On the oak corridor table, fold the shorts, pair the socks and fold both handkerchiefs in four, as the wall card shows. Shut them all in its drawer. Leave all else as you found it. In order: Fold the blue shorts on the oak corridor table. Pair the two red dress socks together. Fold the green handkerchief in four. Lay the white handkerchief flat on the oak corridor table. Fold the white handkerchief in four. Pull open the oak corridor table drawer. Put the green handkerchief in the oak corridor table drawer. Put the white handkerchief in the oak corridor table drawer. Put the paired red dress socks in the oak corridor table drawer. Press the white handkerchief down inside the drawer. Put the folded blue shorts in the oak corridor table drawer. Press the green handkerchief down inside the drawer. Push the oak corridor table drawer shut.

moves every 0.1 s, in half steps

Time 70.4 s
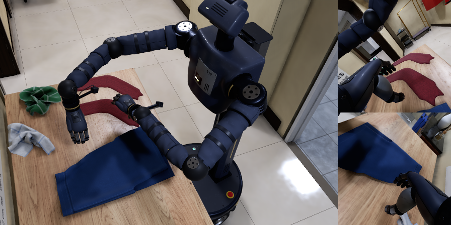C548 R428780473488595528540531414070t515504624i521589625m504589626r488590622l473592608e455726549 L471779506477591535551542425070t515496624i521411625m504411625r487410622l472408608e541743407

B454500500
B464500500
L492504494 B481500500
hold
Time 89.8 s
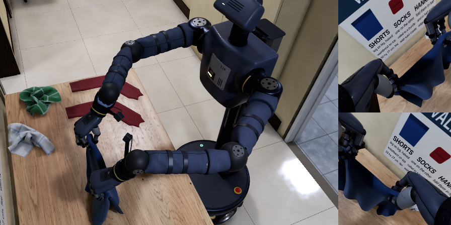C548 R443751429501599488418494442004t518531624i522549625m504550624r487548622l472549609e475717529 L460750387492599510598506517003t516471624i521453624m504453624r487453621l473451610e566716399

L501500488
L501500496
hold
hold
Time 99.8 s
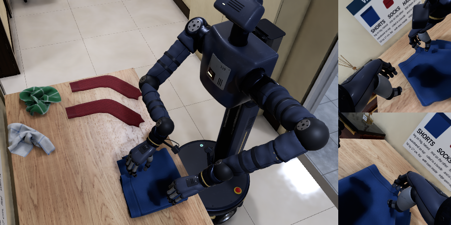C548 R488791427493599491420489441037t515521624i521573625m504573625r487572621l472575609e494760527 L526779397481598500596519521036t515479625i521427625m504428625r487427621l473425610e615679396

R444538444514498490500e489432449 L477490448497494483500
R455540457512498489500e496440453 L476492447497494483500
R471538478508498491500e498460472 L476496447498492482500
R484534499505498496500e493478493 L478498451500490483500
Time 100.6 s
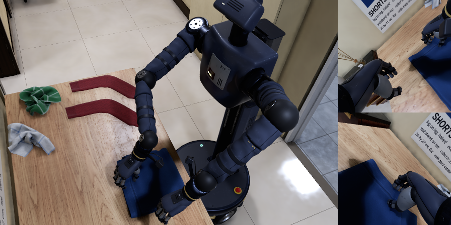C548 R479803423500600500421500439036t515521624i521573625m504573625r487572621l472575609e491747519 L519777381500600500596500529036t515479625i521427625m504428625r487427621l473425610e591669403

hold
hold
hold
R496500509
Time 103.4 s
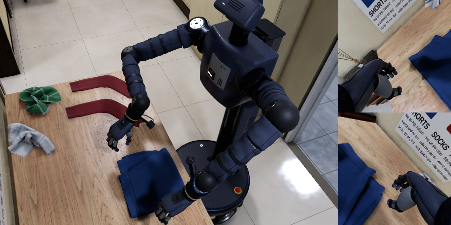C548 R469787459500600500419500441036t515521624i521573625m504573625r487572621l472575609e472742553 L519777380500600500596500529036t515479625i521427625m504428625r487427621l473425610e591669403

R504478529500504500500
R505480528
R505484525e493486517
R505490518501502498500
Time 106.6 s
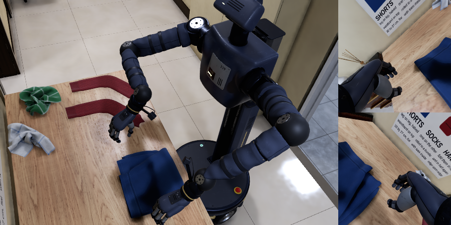C548 R470782466500600500418500443036t515521624i521573625m504573625r487572621l472575609e470739559 L515776378493600494594509533036t515479625i521427625m504428625r487427621l473425610e602679396

hold
hold
hold
hold
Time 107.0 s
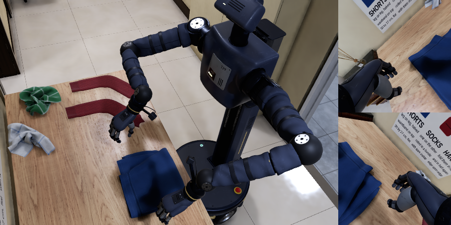C548 R470782466500600500418500443036t515521624i521573625m504573625r487572621l472575609e470739559 L519777381500600500595500530036t515479625i521427625m504428625r487427621l473425610e613691392

hold
L502498497
L507496493500498500500
L512494489498498499500
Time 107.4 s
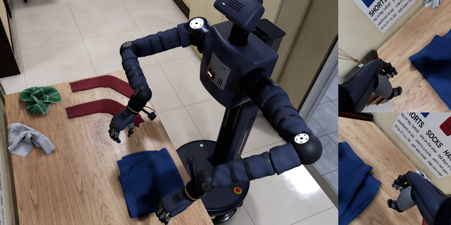C548 R470782466500600500418500443036t515521624i521573625m504573625r487572621l472575609e470739559 L520777380500600500595500530036t515479625i521427625m504428625r487427621l473425610e614691392

L516492487497498498500
L522490481497496498500e519494504
L529486476496494499500e525492505
L535486473494494498500e532492507
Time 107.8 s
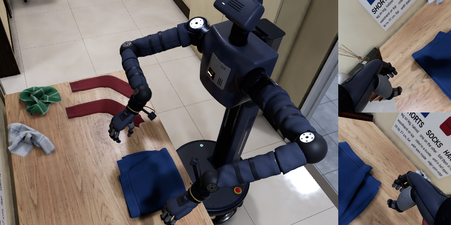C548 R470782466500600500418500443036t515521624i521573625m504573625r487572621l472575609e470739559 L524775376501600497594500533036t515479625i521427625m504428625r487427621l473425610e618690392

L541486472495494497500e536496508
L545486473495492497500e539498510
L547488474497492498500e544500511
L547490477497492498500e544504511
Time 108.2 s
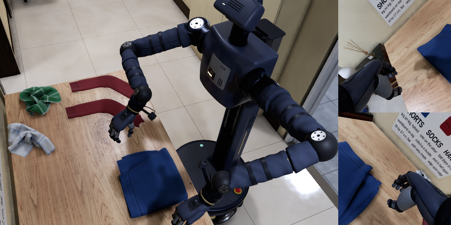C548 R470783466501600500418500443036t515521624i521573625m504573625r487572621l472575609e470739559 L534772370503600494593500538036t515479625i521427625m504428625r487427621l473425610e627690394

L547492481498492499500e545508512
L547496488498492499500e545514512
L543500493501494498500e545520512
L539504500503496499500
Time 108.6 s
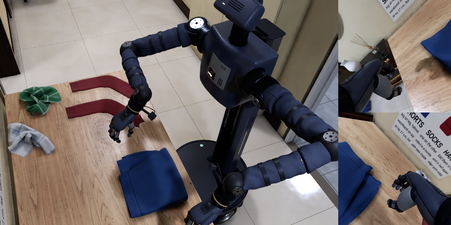C548 R470782466500600500418500443036t515521624i521573625m504573625r487572621l472575609e470739559 L544771367503600493590500543036t515479625i521427625m504428625r487427621l473425610e637693397

L532510507504498501500
L523512513504500501500e533534508
L514514522506502499500e524544504
L504516529507504500500e518544502
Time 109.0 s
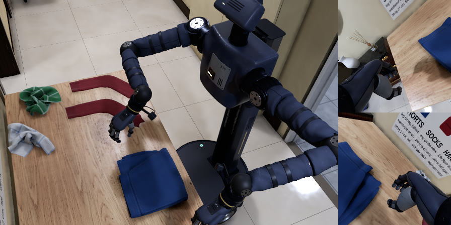C548 R470782466500600500418500443036t515521624i521573625m504573625r487572621l472575609e470739559 L549774370503600497590499543036t515479625i521427625m504428625r487427621l473425610e644701398

L496516534506506502500e513546502
L487514540506510502500e506546499
L479512544506512502500e499546494
L474510545506514502500
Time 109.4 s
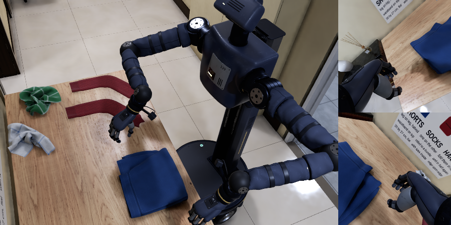C548 R470782466500600500418500443036t515521624i521573625m504573625r487572621l472575609e470739559 L546777378502600501593498537036t515479625i521427625m504428625r487427621l473425610e646710398

L467508548505516503500e487544491
L464504548503516502500e482538490
L463500547501518503500e478530490
L464498548501518503500e475526490
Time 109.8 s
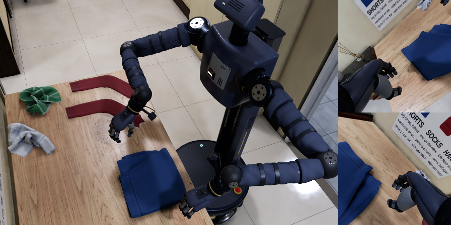C548 R470783466500600500418500443036t515521624i521573625m504573625r487572621l472575609e470739559 L539778388500600504597499525036t515479625i521427625m504428625r487427621l473425610e642719397

L467494545500518500500e474520489
L469494542500518500500e471518490
L471492538499516502500e472512491
L476492535497514501500e477506491
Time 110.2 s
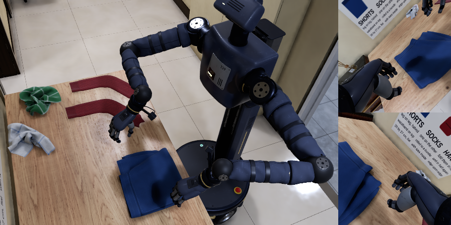C548 R470782466500600500418500443036t515521624i521573625m504573625r487572621l472575609e470739559 L532777397500600503599499513036t515479625i521427625m504428625r487427621l473425610e636723395

L478492529497512501500
L481492524497512501500
L485494521497510501500
L490494515497506501500e491498496
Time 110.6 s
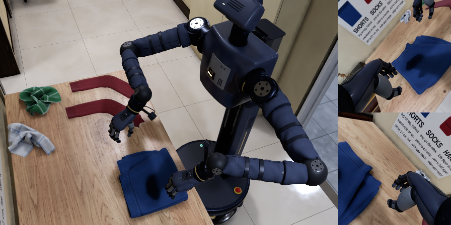C548 R470782466500600500418500443036t515521624i521573625m504573625r487572621l472575609e470739559 L528775403500600501600500504036t515479625i521427625m504428625r487427621l473425610e632724393

L493496510497504501500e495494497
R500500500
hold
hold
B500500499
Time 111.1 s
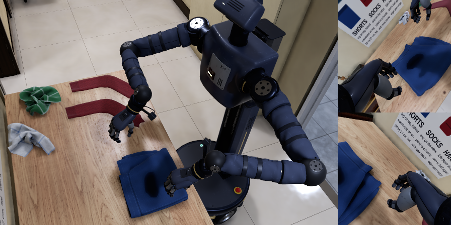C548 R470782466500600500418500443036t515521624i521573625m504573625r487572621l472575609e470739559 L527775404500600500600500502036t515479625i521427625m504428625r487427621l473425610e631724393

B500500494
B500500487
B500500479
L498500503 B500500473
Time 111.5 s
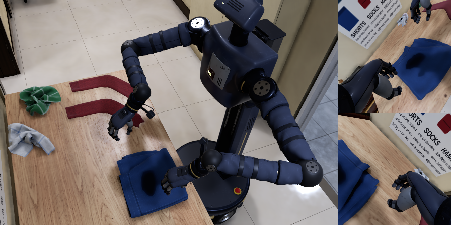C548 R468782470500600500416500446036t515521624i521573625m504573625r487572621l472575609e471739563 L523775406500600500600500499036t515479625i521427625m504428625r487427621l473425610e626724392

R498500503 B500500466
L499500502 B500500459
B500500453
B500500447
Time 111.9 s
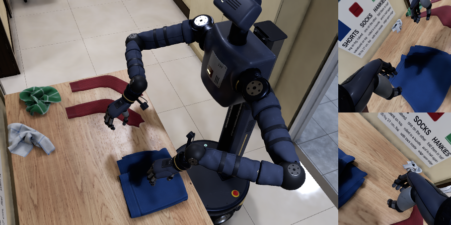C548 R462782485500600500410500456036t515521624i521573625m504573625r487572621l472575609e476739577 L509775415500600500599500487036t515479625i521427625m504428625r487427621l473425610e610724389

B500500442
L499500502500502500500 B500500437
B500500432
R501500503 L499498502 B500500427
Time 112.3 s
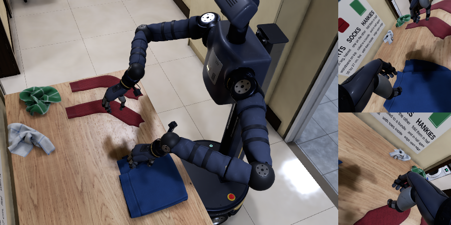C548 R456782510500600500404500474036t515521624i521573625m504573625r487572621l472575609e487739598 L490775432500600500595500468036t515479625i521427625m504428625r487427621l473425610e584724388

B500500424
B500500421
B500500419
L500500500 B500500416
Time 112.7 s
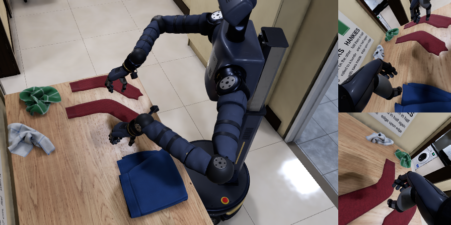C548 R456783542500600500400500497036t515521624i521573625m504573625r487572621l472575609e506739620 L470775459500600500585500447036t515479625i521427625m504428625r487427621l473425610e551724394

B500500415
R500500502 B500500414
B500500414
B500500414
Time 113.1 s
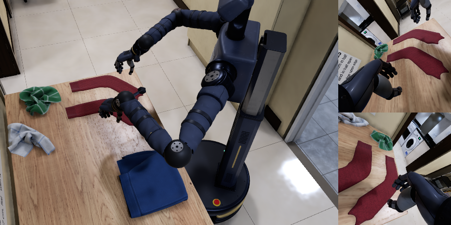C548 R464783576500600500402500522036t515521624i521573625m504573625r487572621l472575609e532739639 L457775492500600500569500427036t515479625i521427625m504428625r487427621l473425610e519724408

B500500415
B500500417
B500500420
B500500423
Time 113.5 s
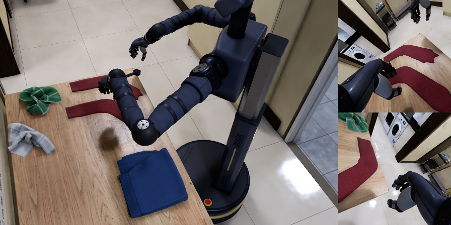C548 R479783606500600500411500545036t515521624i521573625m504573625r487572621l472575609e561739650 L452775526500600500549500413036t515479625i521427625m504428625r487427621l473425610e491724430

B500500426
B500500430
R499498498 B500500434
B500500439
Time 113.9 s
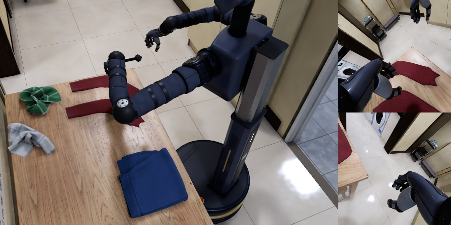C548 R498783628500600500422500563036t515521624i521573625m504573625r487572621l472575609e588739654 L455775556500600500530500404036t515479625i521427625m504428625r487427621l473425610e473724453

B500500445
B500500451
L500500497 B500500457
B500500463
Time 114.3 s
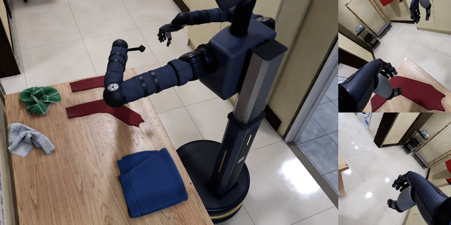C548 R514782641500600500433500574036t515521624i521573625m504573625r487572621l472575609e607739653 L460775576500600500515500401036t515479625i521427625m504428625r487427621l473425610e463724472

B500500470
R498500499 B500500477
B500500484
R497500498 L500500497500498500500 B500500491
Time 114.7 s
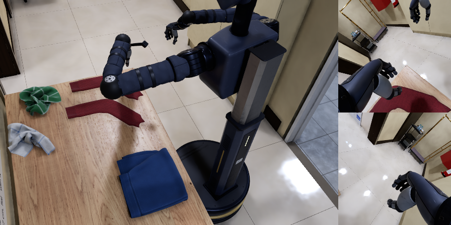C548 R523782647500600500438500579036t515521624i521573625m504573625r487572621l472575609e616739652 L464775586500600500508500400036t515479625i521427625m504428625r487427621l473425610e460724482

B503500497
B512500500
B525500501
R498504506 B538500500
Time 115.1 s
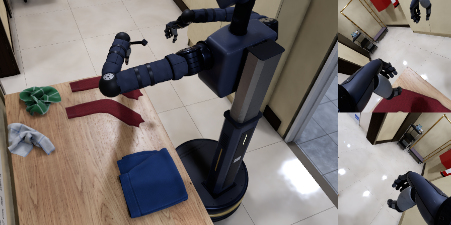C548 R521782650500600500439500579036t515521624i521573625m504573625r487572621l472575609e613739656 L462774589499600500508501400036t515479625i521427625m504428625r487427621l473425610e456724486

B549500500
B557500500
B561500500
B562500500
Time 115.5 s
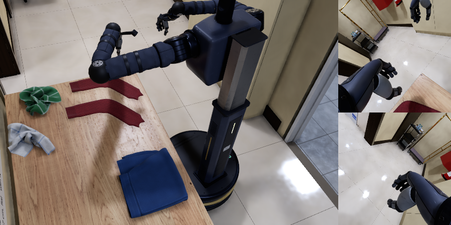C548 R507782670500600500439500579036t515521624i521573625m504573625r487572621l472575609e600739675 L449775609500600500508500400036t515479625i521427625m504428625r487427621l473425610e443724505

B560500500
B554500500
B545500500
B533500500
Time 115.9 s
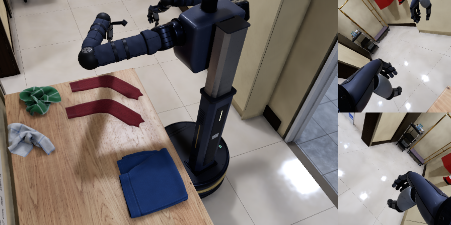C548 R494783690500600499439501579036t515521624i521573625m504573625r487572621l472575609e587739694 L435775629500600500508500400036t515479625i521427625m504428625r487427621l473425610e430724525

B520500500
B507500501
B500500506
B499500513
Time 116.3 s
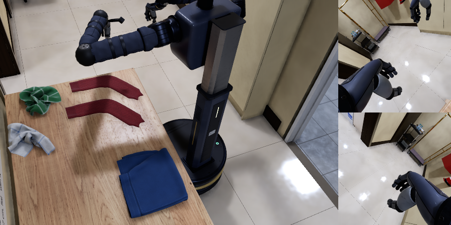C548 R491783693500600499438501579036t515521624i521573625m504573625r487572621l472575609e584739698 L433775632500600500508500400036t515479625i521427625m504428625r487427621l473425610e428724528

B500500522
R497502500 L496502499 B500500531
R496502499 B500500539
B500500546
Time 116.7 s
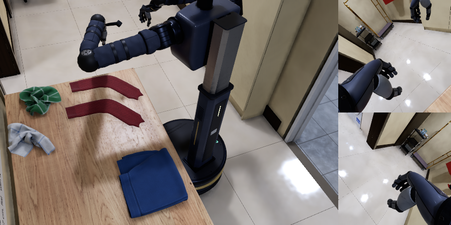C548 R481783687500600499432501573036t515521624i521573625m504573625r487572621l472575609e573739700 L428775621500600500517500401036t515479625i521427625m504428625r487427621l473425610e432724517

B499500552
B499500558
B500500564
L499500498 B501500569
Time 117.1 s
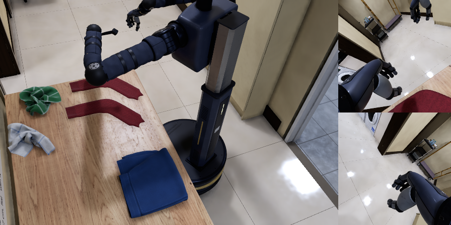C548 R463782671500600500421500561036t515521624i521573625m504573625r487572621l472575609e552739700 L422775597500600500533500406036t515479625i521427625m504428625r487427621l473425610e444724496

R499500498 B500500574
B500500577
B500500581
B500500583
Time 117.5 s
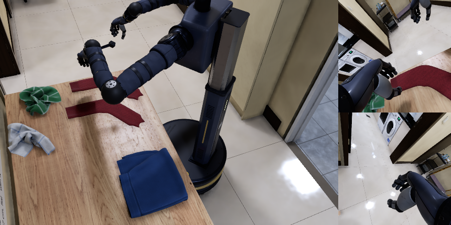C548 R444782646500600500409500541036t515521624i521573625m504573625r487572621l472575609e523739694 L421775565500600500554500416036t515479625i521427625m504428625r487427621l473425610e465724471

B500500584
B500500584
B500500585
B500500584
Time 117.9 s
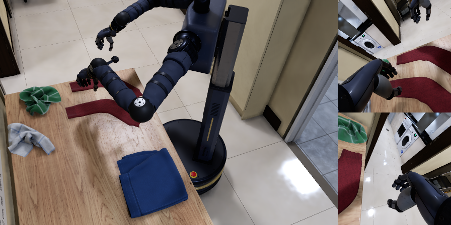C548 R429783615500600500401501517036t515521624i521573625m504573625r487572621l472575609e495739681 L427775531500600500573500432036t515479625i521427625m504428625r487427621l473425610e494724451

B500500582
B500500579
B500500576
B500500571
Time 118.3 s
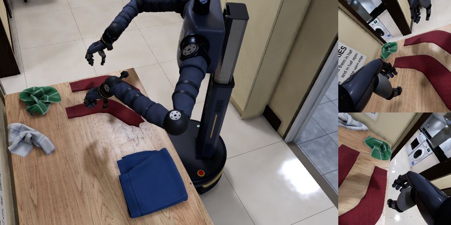C548 R424783583500600500400500493036t515521624i521573625m504573625r487572621l472575609e471739663 L441775500500600500587500451036t515479625i521427625m504428625r487427621l473425610e525724438

B500500566
B500500561
B500500555
R500500502 B500500548
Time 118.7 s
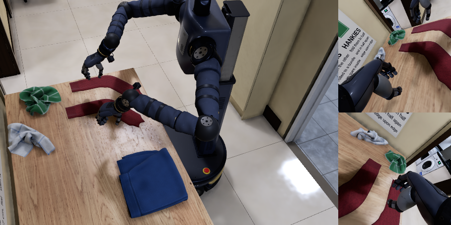C548 R425782558500600500403500475036t515521624i521573625m504573625r487572621l472575609e457739645 L457775480500600500595500468036t515479625i521427625m504428625r487427621l473425610e551724434

B500500541
L499500502 B500500534
R499500502 L499500504 B500500526
B500500517
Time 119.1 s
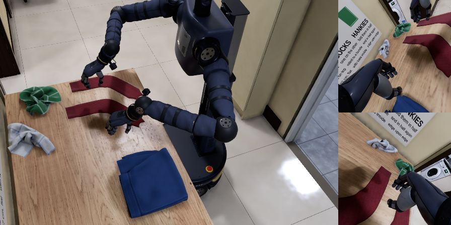C548 R427782543500600500406500465036t515521624i521573625m504573625r487572621l472575609e450739634 L468775470500600500598500478036t515479625i521427625m504428625r487427621l473425610e565724434

R499500504 L497498503 B500500509
hold
hold
hold
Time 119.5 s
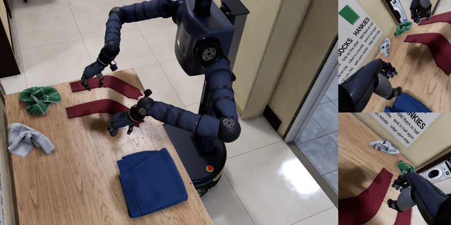C548 R427783542500600500407500464036t515521624i521573625m504573625r487572621l472575609e449739632 L469775468500600500598500479036t515479625i521427625m504428625r487427621l473425610e567724434

hold
R493500506t500497500i500502500m500503500r500503500l500503500 L501502520500502500500t500503500i500497500m500497500r500497500l500497500
R486502514 L499504540500504500500
R481502522 L498506561500508500500i500498500
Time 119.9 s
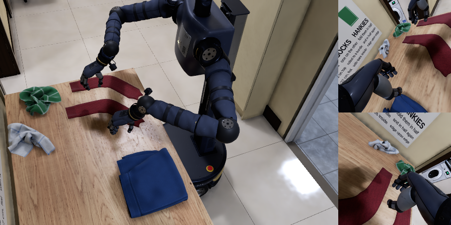C548 R426783543500600500407500464040t515520624i521574625m504575625r487575621l472577609e449739634 L469775472500600500598500478040t515481625i521425625m504426625r487425621l473423610e566725434

R476504527 L498506572500508500500m500499500
R476506527500498500500 L500510577500508500500
R477508525 L500512577500510500500
R476508523 L501514575500510500500
